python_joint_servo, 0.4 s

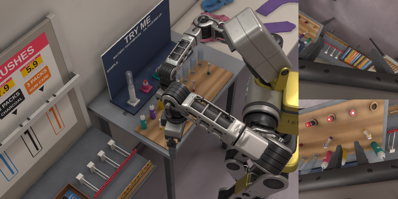R joints 86 22 -92 97 86 -87 96, 429 -45 137, 1 0 -100, 37 93 0, 29. L joints 11 138 16 100 143 -103 19, 292 340 476, 0 0 -100, 0 100 0, 110. Torso joints 426. Base. Camera 114 1000 1514, 23 -59 -77, -96 -27 -8
right.servo_j([1.509, 0.389, -1.606, 1.692, 1.496, -1.521, 1.682])
right.gripper.move(0.029)
left.servo_j([0.191, 2.405, 0.273, 1.745, 2.499, -1.802, 0.328])
left.gripper.move(0.110)
torso.move(0.426)
base.move(0.000, 0.000, 0.000)

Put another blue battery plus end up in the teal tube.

right.servo_j([1.441, 0.275, -1.660, 1.748, 1.423, -1.470, 1.862])
left.servo_j([0.191, 2.405, 0.274, 1.743, 2.499, -1.803, 0.328])
